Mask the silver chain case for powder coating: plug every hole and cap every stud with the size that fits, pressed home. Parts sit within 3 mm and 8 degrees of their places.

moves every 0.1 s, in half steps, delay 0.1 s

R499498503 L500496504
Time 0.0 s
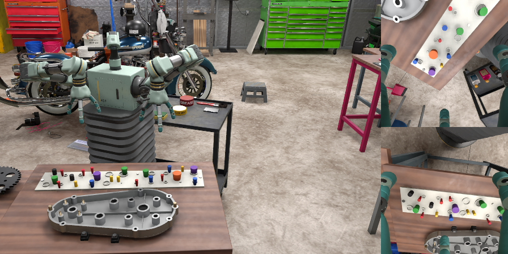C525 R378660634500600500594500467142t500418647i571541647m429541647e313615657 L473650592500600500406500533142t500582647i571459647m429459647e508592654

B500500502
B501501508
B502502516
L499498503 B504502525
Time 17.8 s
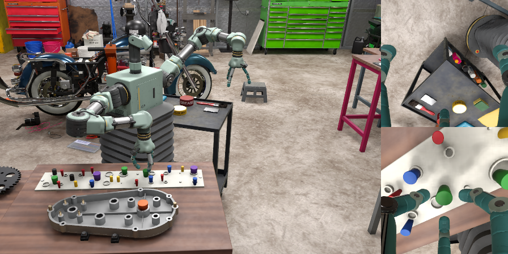C525 R455711598500600500444500583049t500467646i528516646m472516647e393643567 L574650740500600500444500417142t500582647i571459647m429459647e524592791

hold
R500510500t500503500i497498500m504498499
R500524500t500504500i496498500m505497499
R498528501t500504500i496498500m505498500
R496524501t500504500i496498500m504498500
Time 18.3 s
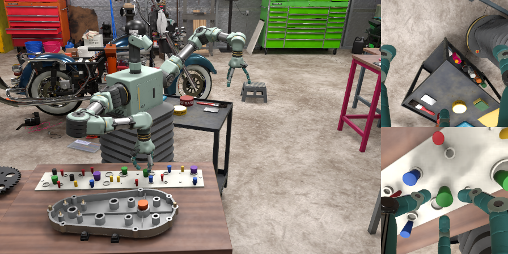C525 R455712598500600500444500583044t500470646i526515646m474515646e393643567 L574650740500600500444500417142t500582647i571459647m429459647e524592791

R496512501t500504500i496498500m504498500
Rt500504500i496498500m504498500
R498500501t500504500i496498500m504498500
Rt500504500i496498500m504498500
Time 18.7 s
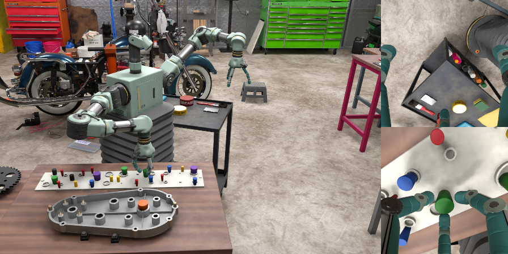C525 R455716598500600500444500583034t500475646i521513646m479512646e393645567 L574650740500600500444500417142t500582647i571459647m429459647e524592791

Rt500504500i496498500m504498500
R498496501t500504500i496497500m504498500
R498486501t500504500i499499500m504497500
R497472497t500502499i497498498m503498498
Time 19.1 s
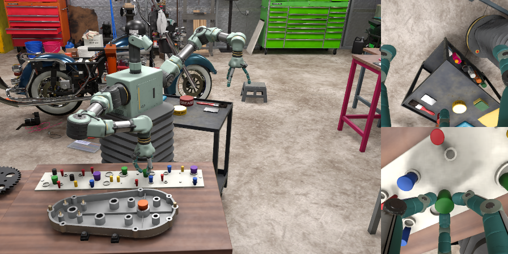C525 R455716598500600500444500583026t500479646i518511647m482510647e393645567 L574650740500600500444500417142t500582647i571459647m429459647e524592791

R491454480t500505498i492495496m507495496
R480442458m506496496
R470440430t500504498i495497498m505497498
R460448408
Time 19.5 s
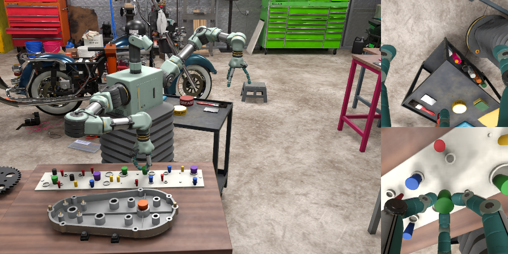C525 R454710595500600500444500583024t500479647i517510646m483509646e390643568 L574650740500600500444500417142t500582647i571459647m429459647e524592791

R454462393m505498498
R451474386
R453484383
R453490383i494497497m506497497
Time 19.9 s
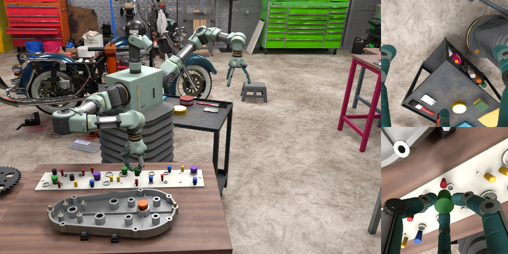C525 R447702578500600500444500583024t500479646i517510646m483510646e377642571 L574650740500600500444500417142t500582647i571459647m429459647e524592791

R453494383
R453496385
R453496385t500505498
R453496385i494496497
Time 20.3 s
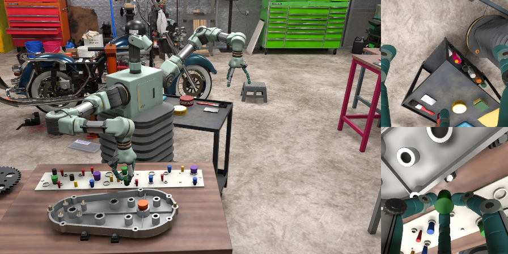C525 R439702557500600501444500583024t500479646i517510646m483510646e370644573 L574650740500600500444500417142t500582647i571459647m429459647e524592791

R451496384m506496497e510492498
R451498384i493496497m507496497e517488494
R453496383
R454496387t500506498
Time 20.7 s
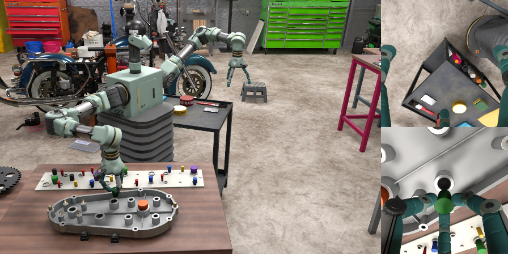C525 R431701537500600501444500583024t500479646i517510646m483509646e370643573 L574649740500600500444500417142t500582647i571459647m429459647e524592791

R457496396
R462498409
R472504436
R484508461
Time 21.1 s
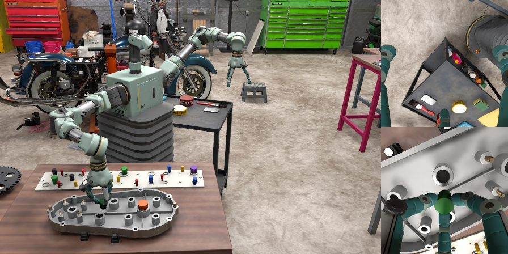C525 R423702518500600501444500583023t500480646i517510646m483509646e376642571 L574650740500600500444500417142t500582647i571459647m429459647e524592791

R493506486
hold
hold
hold
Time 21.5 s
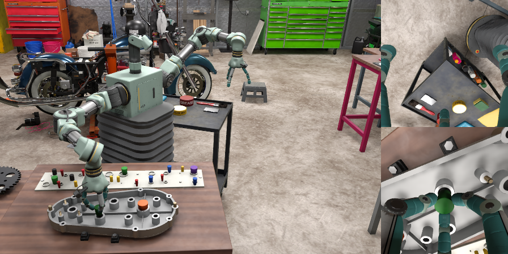C525 R421703513500600500444500583023t500480646i517510646m483509646e379642570 L574650740500600500444500417142t500582647i571459647m429459647e524592791

hold
hold
R500496504
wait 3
R500498506
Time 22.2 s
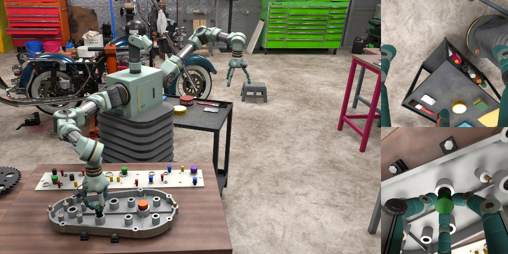C525 R421703513500600500444500583023t500480646i517510646m483509646e379642570 L574650740500600500444500417142t500582647i571459647m429459647e524592791

R502502506
R502504506
R501506504
R501510504
